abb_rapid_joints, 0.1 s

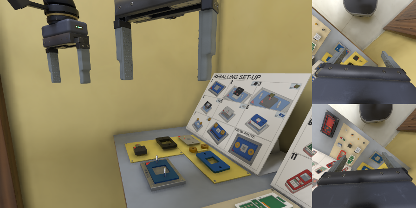R joints -5 11 9 104 -22 72 22, 396 -201 1078, 0 0 -100, 0 100 0, 110. L joints -29 26 -4 94 -17 70 32, 435 78 1068, 0 0 -100, 0 100 0, 110. Torso joints 534. Base. Camera 190 -326 1078, 83 53 -18, 54 -84 -2
T_ROB_R: MoveAbsJ [-4.9,10.8,8.9,104.0,-22.2,71.7,22.1], vmax, fine, tool0;
T_ROB_R: g_MoveTo 110.0;
T_ROB_L: MoveAbsJ [-29.3,25.9,-4.3,93.6,-17.3,70.1,32.4], vmax, fine, tool0;
T_ROB_L: g_MoveTo 110.0;
Set_torso [534.5];
Set_base [0.0,0.0,0.0];

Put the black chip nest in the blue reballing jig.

T_ROB_R: MoveAbsJ [-5.0,10.9,8.9,103.9,-22.3,71.7,22.2], vmax, fine, tool0;
T_ROB_L: MoveAbsJ [-29.1,26.0,-4.4,93.5,-17.3,70.1,32.3], vmax, fine, tool0;
Set_base [27.8,19.0,-2.6];
